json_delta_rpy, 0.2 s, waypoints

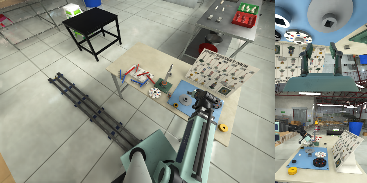R 590 295 77, 45 38 -81, -66 75 -1, 54. Base. Camera -10 226 783, 26 42 -87, 85 -53 0

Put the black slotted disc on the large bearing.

{"arm": {"position": {"x": 53.6, "y": -52.0, "z": 2.1}, "rotation": {"roll": 2.6, "pitch": -4.3, "yaw": -0.3}}}
